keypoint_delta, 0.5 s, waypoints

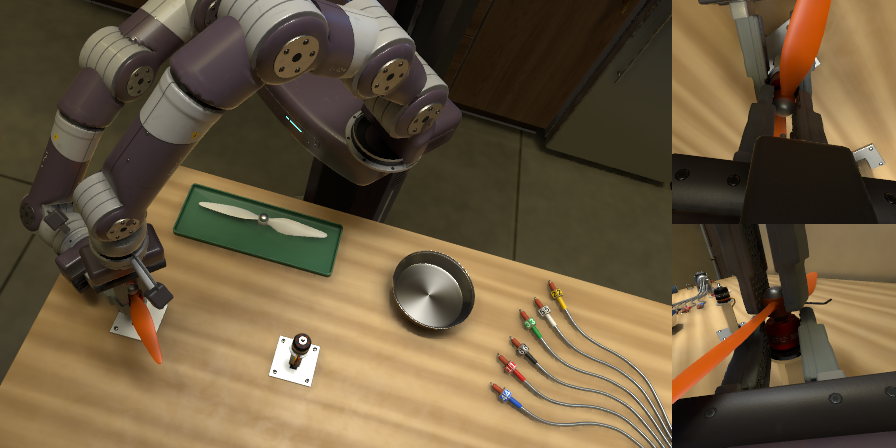R -150 859 369, 73 -13 -67, -67 1 -74, 28. L -149 826 367, 0 100 0, 86 0 51, 19. Base. Camera 1795, 15 84 52, 98 -18 0

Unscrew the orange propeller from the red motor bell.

R500500500481500479518500520 L500500500465500500535500500 B500500500
